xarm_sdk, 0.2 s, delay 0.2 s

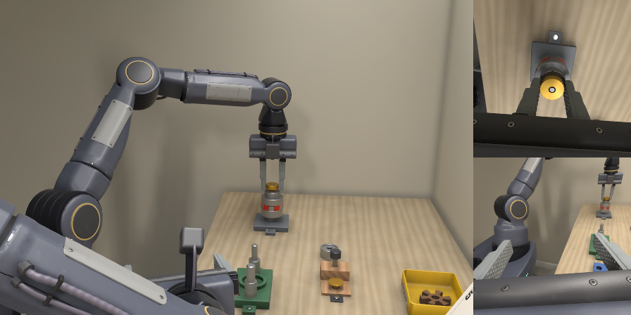R 353 -61 203, -38 92 -12, 92 39 2, 110. L 416 571 107, 0 0 -100, 100 9 0, 31. Base. Camera 550 -707 560, -16 94 -29, 99 17 0
right.set_servo_cartesian([353.2, -61.0, 203.5, 170.3, -83.1, 122.6])
right.set_gripper_position(850)
left.set_servo_cartesian([415.9, 571.3, 107.3, 179.9, 0.0, 95.0])
left.set_gripper_position(238)
base.move(0.0, 0.0, 0.0)

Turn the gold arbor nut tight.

right.set_servo_cartesian([353.3, -60.9, 203.5, 169.9, -83.1, 123.0])
left.set_servo_cartesian([415.8, 571.9, 107.1, 179.9, 0.1, 64.8])
left.set_gripper_position(357)
base.move(0.0, 0.1, 0.0)
